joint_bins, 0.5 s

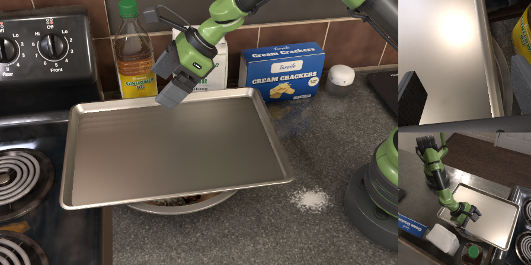R joints 42 51 85 -104 -34 -88, 397 -245 162, 66 2 -75, 0 -100 -3, 94. Camera 431 387 621, -12 -72 -68, -99 16 0

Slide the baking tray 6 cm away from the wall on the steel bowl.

127 146 128 156 135 90 255
